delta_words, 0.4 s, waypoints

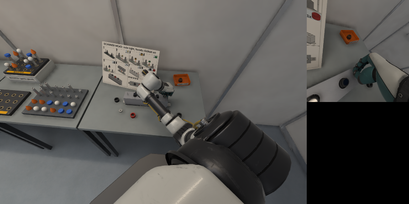R 72 625 522, 1 100 1, 85 -1 53, 0, tips 26 50 117, 23 55 124, 6 62 125, -10 43 56, -22 41 51. Base. Head -41 53. Camera 1539, 0 80 60, 100 0 0

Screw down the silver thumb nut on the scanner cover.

R down 1 near 6 tipnear 1 open 9t490483506i501508501m500502499r500499506l500499503 B500500500
